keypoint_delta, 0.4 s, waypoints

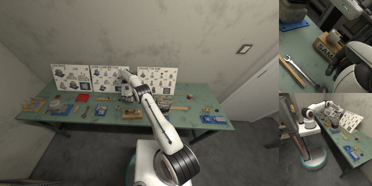R -92 789 577, 1 100 -4, 24 -4 -97, 16, tips 24 39 154, 24 92 156, 9 62 105, -14 57 93, -30 56 84. Base. Head 3 49. Camera 1632, 0 76 65, 100 0 0

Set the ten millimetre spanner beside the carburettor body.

R498502500500501495498501504t500503499i500497499m500500499r500499500l501500499 B500500500 E501500
